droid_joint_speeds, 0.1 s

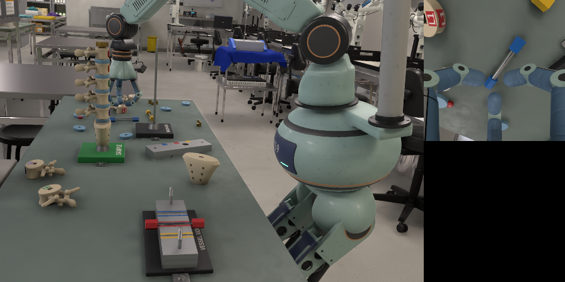R joints 34 48 76 7 48 -137, 480 -340 52, 0 0 -100, -16 99 0, 25, tips 0 -20 133, 18 10 132, -18 11 132. Torso joints 243. Base. Camera 482 1003 378, -22 -93 -31, -98 20 8

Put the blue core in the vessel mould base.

[-0.01, 0.06, -0.03, 0.00, -0.03, 0.00, 0.82, 0.000, 0.000, 0.000, 0.000, 0.000, 0.000, 0.000, 0.000, 0.000, 0.000, 0.000, 0.000, 0.00]
